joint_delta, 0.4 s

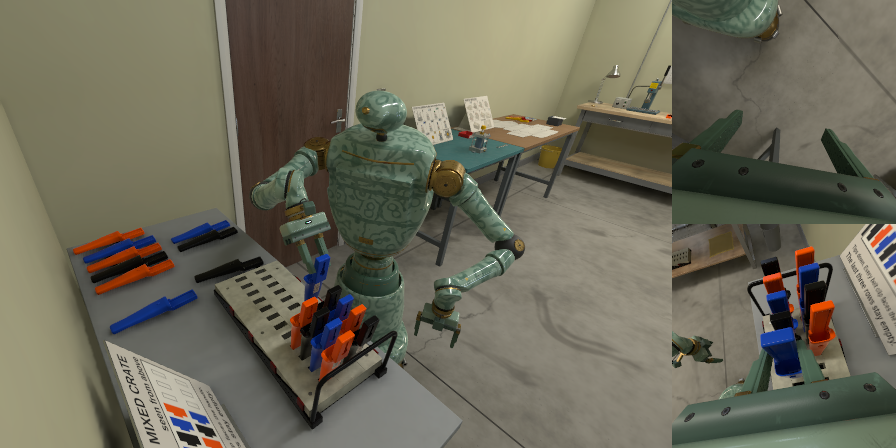R joints 87 12 -50 80 -142 101 -37, 630 16 1018, 29 54 -79, 88 -47 0, 35. L joints 9 55 -32 115 70 -94 68, 339 327 627, 0 0 -100, 0 100 0, 110. Torso joints 229. Base. Camera 1238 289 1515, -81 -31 -49, -39 92 6

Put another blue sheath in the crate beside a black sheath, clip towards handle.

R494481492469499482490495 L500500500501500500501500 B500500500
